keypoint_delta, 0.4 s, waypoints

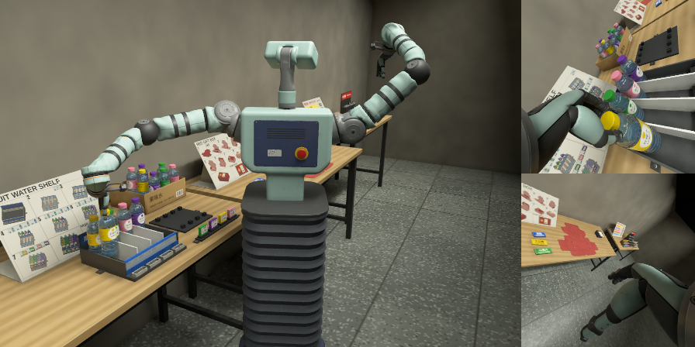R 531 147 1913, 0 100 0, 7 0 100, 81, tips 13 -10 103, 18 89 104, 3 90 105. L -530 569 1340, -1 100 3, 37 3 -93, 21, tips 12 -21 104, 18 -56 105, 3 -53 105. Base. Camera 759, 0 30 95, 100 0 0

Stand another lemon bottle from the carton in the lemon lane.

R500500499t500500500 L498531499494499514505500486t501494499i500503499m500503499 B500500500
